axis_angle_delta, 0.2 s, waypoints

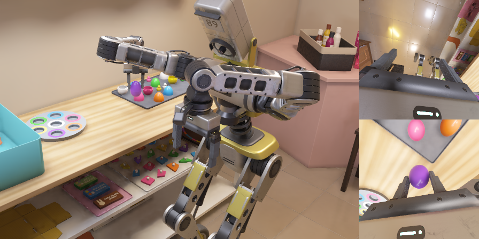R 19 -551 123, -1 0 -100, -77 64 1, 50. L 499 235 328, 0 0 -100, 0 -100 0, 110. Base. Camera 1180 801 882, -65 -60 -46, -69 72 5

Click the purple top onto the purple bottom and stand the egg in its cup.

right position: 10.6 -0.3 0.0; rotation: 0.57 -0.82 0.05 0.7; gripper: 4.3
left position: -0.1 0.1 -0.1
base: 0.0 0.0 0.0
